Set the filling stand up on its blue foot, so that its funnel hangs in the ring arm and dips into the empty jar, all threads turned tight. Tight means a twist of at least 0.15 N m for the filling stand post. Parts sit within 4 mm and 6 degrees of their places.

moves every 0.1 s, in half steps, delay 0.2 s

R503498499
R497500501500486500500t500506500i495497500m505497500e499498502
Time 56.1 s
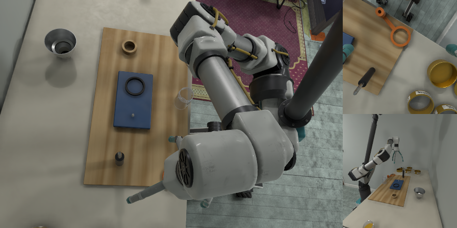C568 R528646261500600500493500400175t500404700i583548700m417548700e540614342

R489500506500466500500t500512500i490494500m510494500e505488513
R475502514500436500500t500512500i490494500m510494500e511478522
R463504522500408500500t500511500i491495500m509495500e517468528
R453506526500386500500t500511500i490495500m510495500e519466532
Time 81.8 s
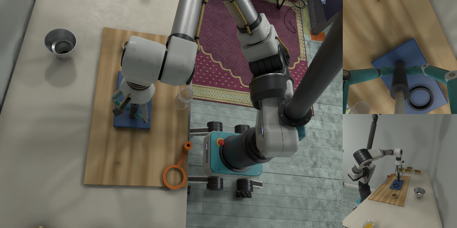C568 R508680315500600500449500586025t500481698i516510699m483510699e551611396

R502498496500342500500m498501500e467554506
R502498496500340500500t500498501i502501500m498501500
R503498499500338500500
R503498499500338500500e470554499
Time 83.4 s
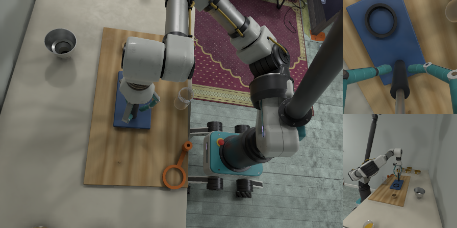C568 R508680315500600500567500426033t500476699i520511699m480511699e541628398

R503498497500338500500e499504502
R503498497500338500500e499504502
R501498498500338500500e497510503
R501498498500344500500t500502500i499499500m502499500e492520503
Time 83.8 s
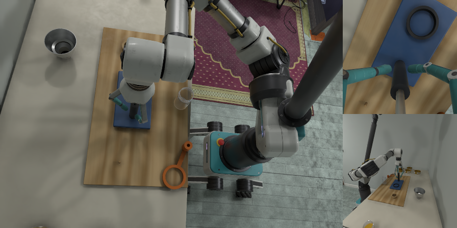C568 R508680315500600500599500513033t500476699i520511699m480511699e541628398

R501498498500374500500t500505500i497498500m504498500
R503498499500412500500
R503498497500450500500t500505500i497498500m504498500
Rt500505500i497498500m504498500
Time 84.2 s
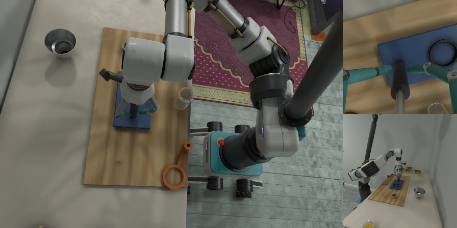C568 R508680315500600500567500574030t500479699i519511699m482511699e540630398

Ri497498500m504498500
Rt500501500i499500500m501499500
Rt500508497i491495497m510494496
Rt500515494i482489493m519489492
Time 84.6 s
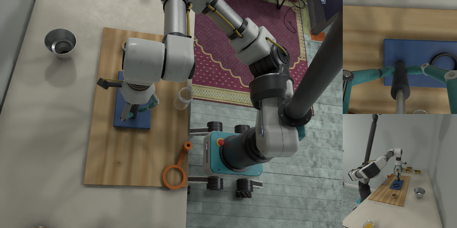C568 R508680315500600500549500587022t500483700i516509699m485509700e539632398

R501498498500504500500t500520492i476486489m524486489
R503496499500524500500t500518493i477486490
R503496499500552500500e509484504
R503496499500590500500
R501496498500622500500e520464508
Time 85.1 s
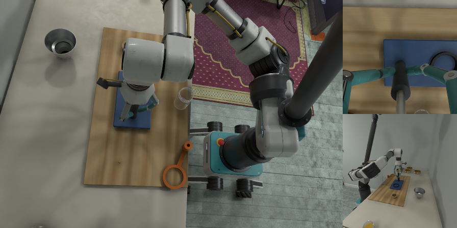C568 R508681315500600500557500582019t500485699i515508699m487509699e539631398

R501496498499642502500
R501496498502652501500
R503496499502656501500e524456499
R503496499500658500500e529450499
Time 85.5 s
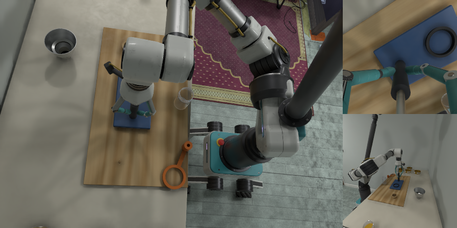C568 R508681315500600500596500528019t500485698i515508699m487509699e542625398

R503496499499660502500
R502498501499660502500i476488490m522485490e530450495
R502496501500660500500
R503496499500660500500e531450489
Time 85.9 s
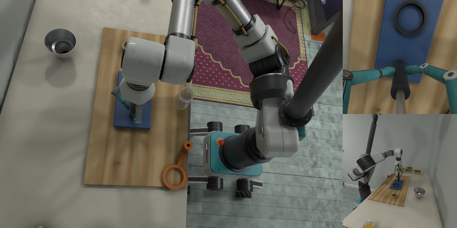C568 R508681315500600500585500447019t500485698i515508699m487509699e547617398

R503496499500660500500e518470492
R503496499500658500500e513480495
R503498499500658500500e503496499
R503496499500658500500e498502499
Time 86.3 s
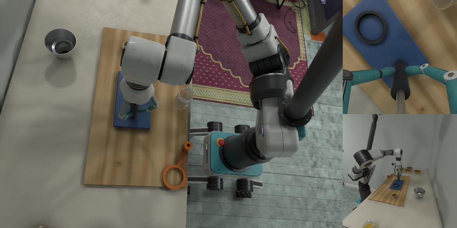C568 R508681315500600500517500401019t500485698i514508699m487508699e551611396

R503496497500660500500e500500500
R503496497500660500500e496506500
R503496497500660500500e495508502
R503496497500660500500e496506500
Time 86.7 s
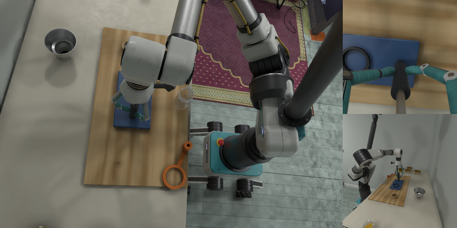C568 R508681315500600500438500422019t500485698i514508699m487508699e552610396

R503496497500660500500e495508502
R503496497500658500500e500500500
R503496497500658500500e497506503
R502496496500658500500e499502502
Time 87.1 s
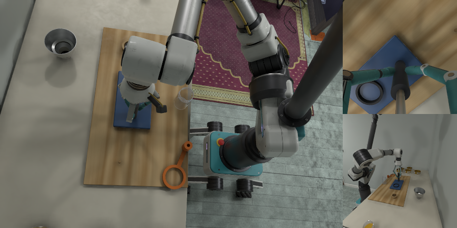C568 R508681315500600500400500495019t500485698i514508699m487508699e551610396

R502498496500660500500e497504501
R502496496500654500500t500513496i482490493m516488493
R502496496502626501500t500504499i494497498m506496498
R501496498502588501500t500499500i501500500m500501500
